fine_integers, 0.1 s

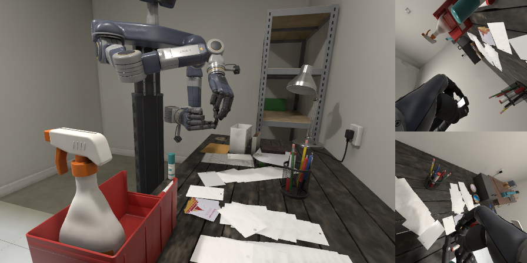R 508 82 239, -16 -17 -97, 99 -3 -16, 5, tips 15 36 124, 24 56 125, 6 56 125, -10 40 62, -21 40 56. L 499 69 203, 71 71 1, -71 71 0, 10, tips 14 -28 124, 15 -62 126, 7 -45 64, -10 -42 57, -22 -41 52. Camera 1085 -314 338, -85 47 -22, 48 88 2
50804,8236,23893,22222,21762,-3748,481,1535,3615,12359,2375,5637,12501,577,5555,12484,-967,3988,6188,-2075,3976,5624,49871,6863,20265,-6116,14674,6167,1004,1414,-2843,12444,1527,-6198,12559,665,-4497,6381,-976,-4212,5748,-2177,-4110,5228

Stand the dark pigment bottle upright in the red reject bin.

50815,8226,23908,22224,21760,-3748,0,1638,4602,12039,2275,5041,12302,585,5083,12287,-967,3988,5888,-2081,3946,5486,49870,6865,20259,-6121,14674,6166,0,1561,-3653,12303,1609,-5418,12308,661,-4512,6394,-985,-4161,5759,-2102,-4028,5309
